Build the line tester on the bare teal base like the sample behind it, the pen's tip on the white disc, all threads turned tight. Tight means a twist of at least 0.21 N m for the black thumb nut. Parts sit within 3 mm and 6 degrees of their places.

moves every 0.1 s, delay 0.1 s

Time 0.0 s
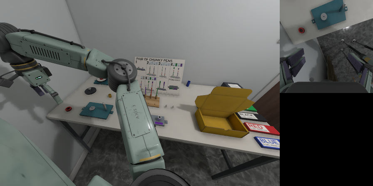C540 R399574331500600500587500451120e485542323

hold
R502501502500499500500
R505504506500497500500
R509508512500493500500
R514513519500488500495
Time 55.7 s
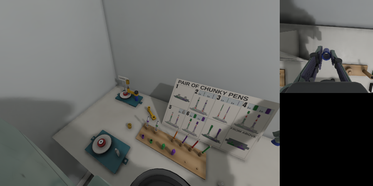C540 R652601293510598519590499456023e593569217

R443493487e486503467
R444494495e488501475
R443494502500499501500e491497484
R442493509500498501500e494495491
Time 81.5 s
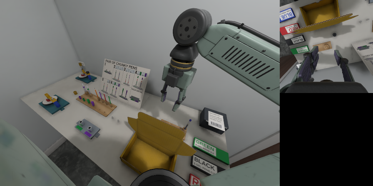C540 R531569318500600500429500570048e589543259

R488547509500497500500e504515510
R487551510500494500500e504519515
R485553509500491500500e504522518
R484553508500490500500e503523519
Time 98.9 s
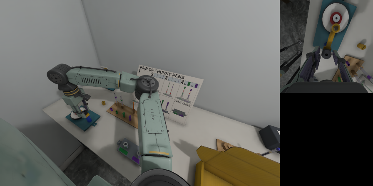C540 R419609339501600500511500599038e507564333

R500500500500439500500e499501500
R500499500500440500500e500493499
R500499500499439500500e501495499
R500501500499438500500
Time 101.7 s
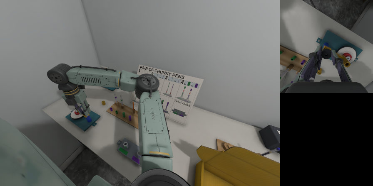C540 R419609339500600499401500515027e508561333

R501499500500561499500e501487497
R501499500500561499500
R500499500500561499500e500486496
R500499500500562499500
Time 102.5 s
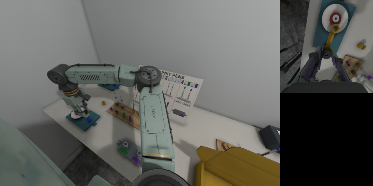C540 R419609339500600500534500594027e509551330

R500500499500561499500e499501500
R500500499500561499500e498503501
R500500499500562500500
R500500499500561500500e500499500
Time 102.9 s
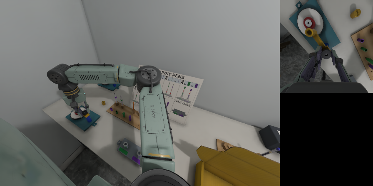C540 R419609339500600500594500534027e509551330

R500500499500562499500
R500500499500561499500
R500499499500562499500e499503501
R500499500500561499500
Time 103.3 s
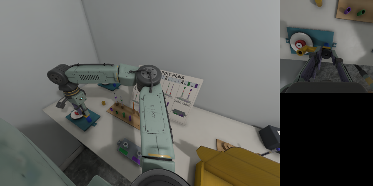C540 R419610339500600500586500448027e509550330

R500499500500557500500
R500499500500536500500
R500499500500514500500
R500499500500503500500
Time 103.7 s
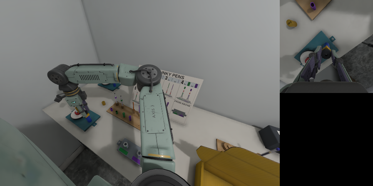C540 R419610339500600500528500404027e509550330

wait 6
R500498500
hold
hold
R500498500500500500510
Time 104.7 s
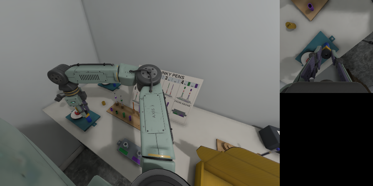C540 R419610339500600500525499403027e509550330

R500498500500496500500
R500499500501475500500e500503501
R500501500501453500500
R500501500500442500500e500513504
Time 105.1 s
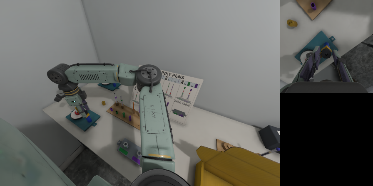C540 R419609339500600500539500408038e509550330

R500500500500439500500
R500500500500439500500e498513504
R500500500500438500500
R500500500500439500500e498511503
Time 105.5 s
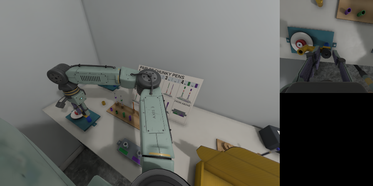C540 R419609339500600500595500470038e509556332

R500500500500439499500
R500499500500438500500e498509502
R500500500500439500500
R501500500500439500500e498509502
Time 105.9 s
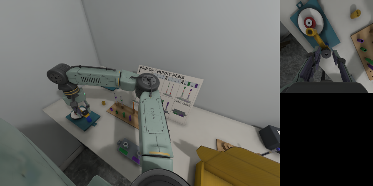C540 R419609339500600500584500555038e508561333

R500500499500440500500
R500500500500439500500e499506501
R500500500500439500500
R500499500500438500500e501495499
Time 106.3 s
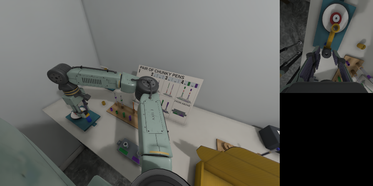C540 R419609339500600500511500599038e508565334

R500500500500438500500e500493499
R500500501501439500500e500499500
R500500500500440500500
R500500500500440500500e499506501
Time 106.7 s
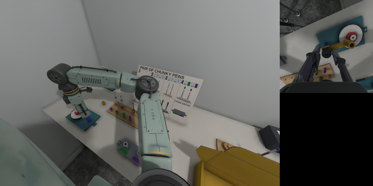C540 R419609339500600500429500571038e508564334

R500500500500438500500e500493499
R500500500500438500500e502490498
R500499500500438500500
R500500500500439500500e500507501
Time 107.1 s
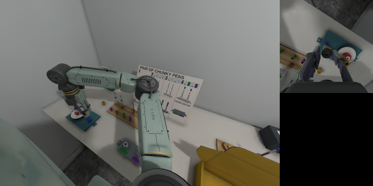C540 R419609339500600500400500491038e508564334

R500500500500440500500
R500500500500440500500e499507501
R500500500500443500481
R500499500500463500500
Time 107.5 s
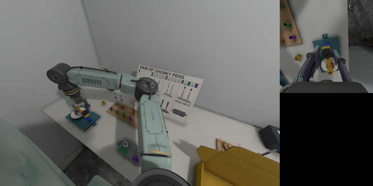C540 R419608339500600500444500417038e507567334

R500500500500485500500
R500500500
hold
hold
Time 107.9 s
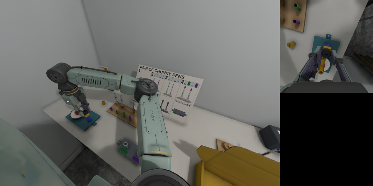C540 R419608339500600500474500403028e507568334

hold
hold
R500500500500504500500
R500500500500524500500e502492499
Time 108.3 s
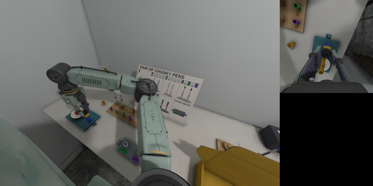C540 R419608339500600500474500404028e507568334

R500501500500547500500e505476496
R500501500500559500500
R500501500500560500500e502484497
R500501500500561500500
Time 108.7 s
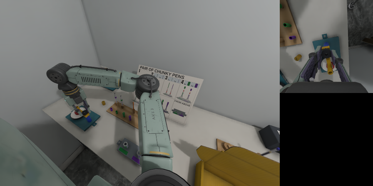C540 R419608339500600500427500432028e508562333

R500501500500561500500e501487497
R500501501500562500500
R501501500500561500500
R501501500500561500500
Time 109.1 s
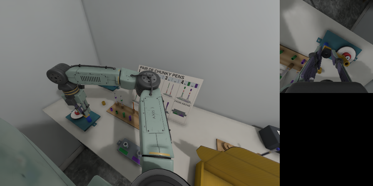C540 R419608339500600500401500514028e508557332

R501501500500561500500
R501501500500561500500e501488496
R501501500500562500500
R501501500500560500500e501485495
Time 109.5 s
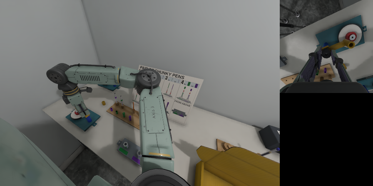C540 R419608339500600500449500586028e509554331

R501501500500561500500e500490497
R501501500500561500500e500503501
R501501500500561500500
R501501499500560500500
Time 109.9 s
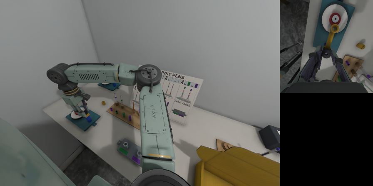C540 R419608339500600500534500594028e509551330

R501501499500560500500e500502501
R501501499500561500500
R501501499500562500500
R501501499500561500500e500503501
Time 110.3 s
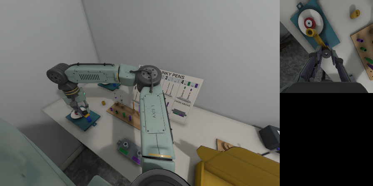C540 R419608339500600500594500534028e509550330

R500501499499562500500
R500501499499561500500e500505502
R500501499500561500500
R500501499500561500500
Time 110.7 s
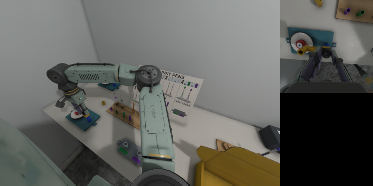C540 R419609339500600500586500449028e509551330

R500501500500557500500
R500501500500537500500
hold
hold
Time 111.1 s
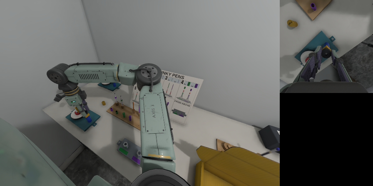C540 R419609339500600500528500404028e509549329

hold
R500500500500500500510
R500501500500496500500
R500501500500475500500
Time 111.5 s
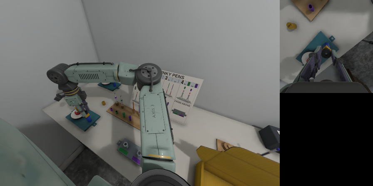C540 R419609339500600500525500403029e509548329

R500500500500452500500e500511504
R500500500500440500500
R500500500500439500500e499513504
R500500500500438500500
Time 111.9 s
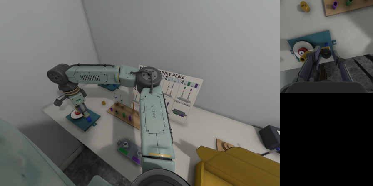C540 R419609339500600500580500439038e509553331

R499500500500438500500e499511503
R500501500500439500500
R500500500500439500500
R500500500500439500500e498511503
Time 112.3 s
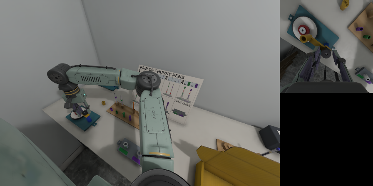C540 R419609339500600500597500524038e509558332

R500500500500439500500
R500500500501440500500e497509502
R500501500500439500500e499507501
R500501500500440500500
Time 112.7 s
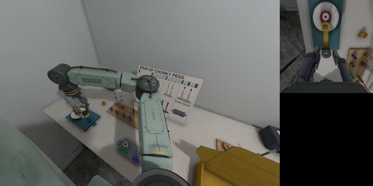C540 R419609339500600500543500590038e508563333

R500500500500438500500
R500500500501438500500e498505501
R500500500501438500500e500493499
R500500500500439500500e500493499
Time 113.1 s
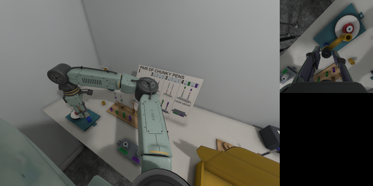C540 R419609339500600500457500590038e507566334

R500500500500439500500e500500500
R500501500500439500500
R500501500500438500500e500500500
R500500500500439500500e500493499
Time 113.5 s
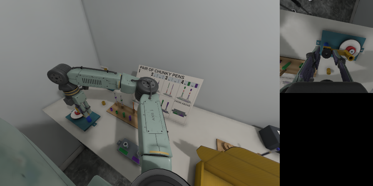C540 R419609339500600500403500525038e507566334

R500499500500438500500e501495499
R500500500500439500500
R500501500500439500500e500507501
R500501500500438500500
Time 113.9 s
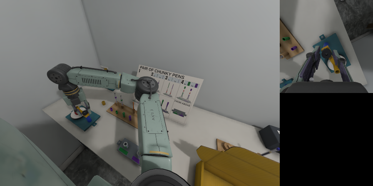C540 R419609339500600500420500440038e507565334

R500500500500443500480e499506501
R500500500500464500500
R500500500500485500500
hold
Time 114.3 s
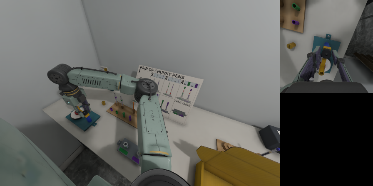C540 R419609339500600500473500404031e507568334

hold
hold
hold
hold
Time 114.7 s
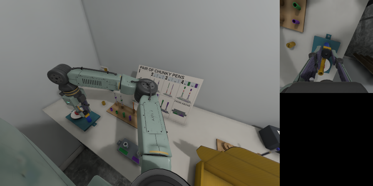C540 R419609339500600500474500403028e507568334

R500500500500504500500
R500500500500525500500
R500500500500547500500e502494499
R500500500500558500500
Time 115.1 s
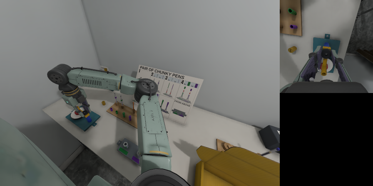C540 R419609339500600500452500412028e507568334

R500500500500561500500e501492499
R500500500500562500500e503489498
R500500500500562500500
R501500500500562500500e502491498
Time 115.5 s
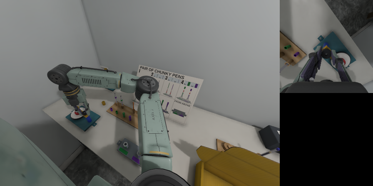C540 R419609339500600500402500481028e508564334

R501500500500561500500
R501500500500562500500e502489498
R501500500500562500500
R501500500500563500500e502487497
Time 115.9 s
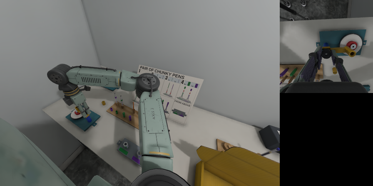C540 R419609339500600500423500563028e508561333

R501500500500562500500
R501500500500562500500e501486496
R501500500500562500500
R501500500500561500500e501485495
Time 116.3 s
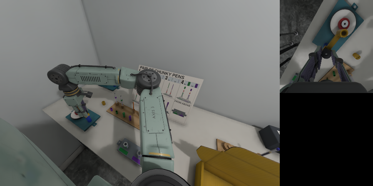C540 R419609339500600500501500600028e509556332

R501500500500561500500
R501500500500562500500e500497499
R501500499500561500500
R501500499500562500500
